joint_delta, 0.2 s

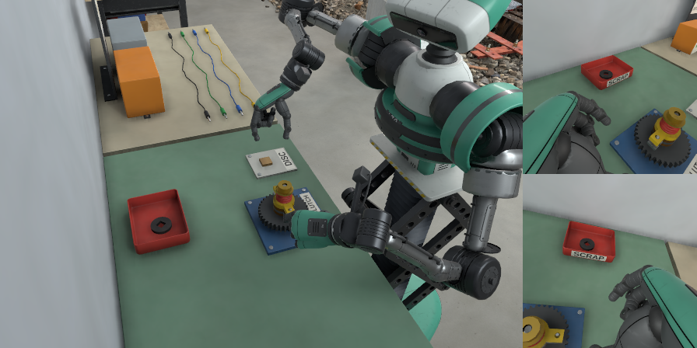R joints 115 64 -99 141 68 -80 108, 391 -126 220, 3 30 -95, 93 -36 -9, 40, tips 15 9 124, 15 84 126, 7 43 74, -10 41 66, -21 39 60. L joints 17 26 7 119 75 -93 18, 416 153 180, -28 -61 -74, -91 42 0, 44, tips 15 -6 124, 15 -87 126, 6 -43 74, -10 -40 66, -22 -39 59. Torso joints 291. Base. Camera 743 728 869, -27 -71 -65, -94 35 1

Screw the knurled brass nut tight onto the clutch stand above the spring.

R500499500500500499502501t500500500m500500500r500500500l500500500 Lt500500500i500500500m500500500r500500500l500500499 B500500500
